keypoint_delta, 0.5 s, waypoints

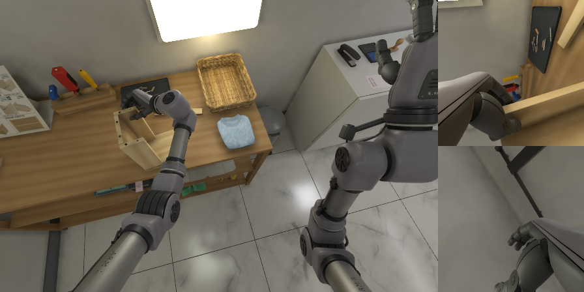R 287 199 306, 5 1 100, -14 -99 2, 68, tips 14 5 124, 24 88 126, 5 88 125, -15 88 121, -37 89 109. L -325 603 402, -81 50 -31, 36 0 -93, 13, tips 15 -31 125, 21 -59 126, 5 -59 126, -12 -58 122, -30 -56 110. Base. Head 0 66. Camera 1608, 0 91 41, 100 0 0

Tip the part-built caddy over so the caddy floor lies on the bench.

R500500500501505500499496500t500500500i500499500m500500500r500500500l500500501 L500500499495501513504501489t507452471i498526487m500515493r501508497l500503500 B500500500
